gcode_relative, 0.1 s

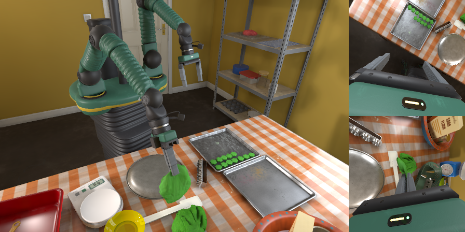R 694 -215 942, 50 -8 -86, 85 -17 50, 4. L 372 223 1060, 29 0 -96, 0 -100 0, 110. Base. Camera 1084 -583 1484, -63 59 -51, 68 73 0

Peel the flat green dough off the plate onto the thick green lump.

T1 G91 G1 X23.8 Y-4.5 Z-1.7 A-0.3 B-1.9 C-0.1 S6.3
